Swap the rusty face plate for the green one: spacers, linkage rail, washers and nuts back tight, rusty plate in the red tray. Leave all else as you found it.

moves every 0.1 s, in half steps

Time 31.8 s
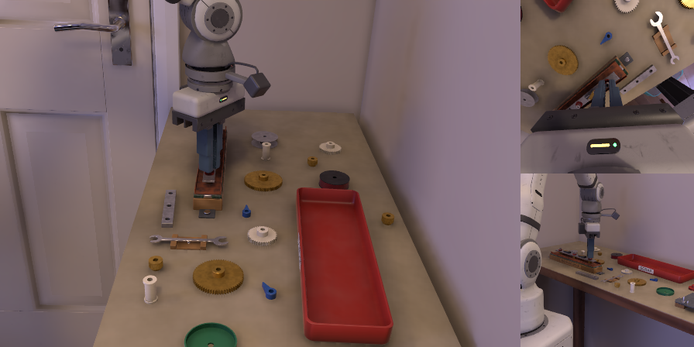C528 R484598440500600500454500411007e418480411

R500498500500380500500
R500498500500380500500
R500498500500380500500
R500498500500378500500
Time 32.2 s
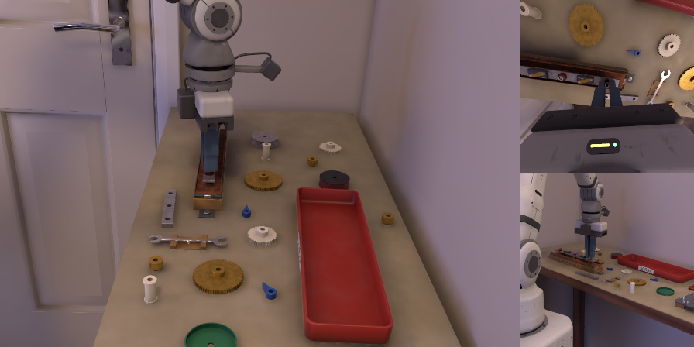C528 R484598440500600500537500407007e419481411

R500498500500378500500
R500496500501380498500
R500496500501380498500
R500496500500380500500
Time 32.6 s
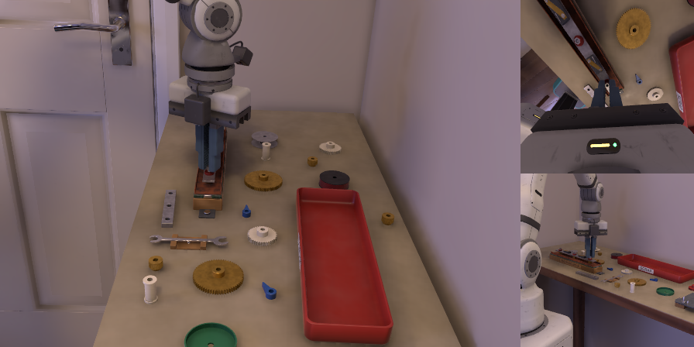C528 R483598440500600500595500469007e418480411

R500496500500378500500
R500496500500378500500
R500496500501380498500
R500496500501380498500
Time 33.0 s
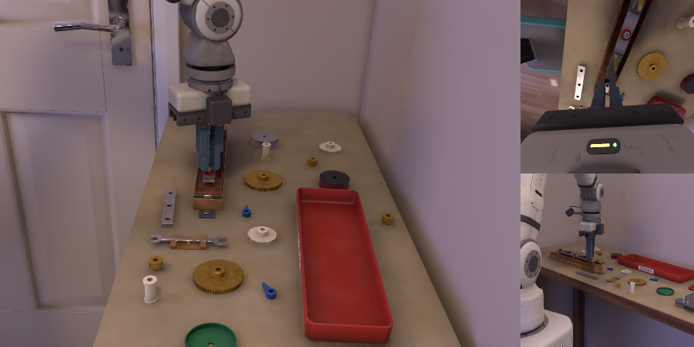C528 R483598440499600500590501544007e418481411

R500496500501380498500
R500498500500380500500
R500500500500380500500
R500500500500386500500
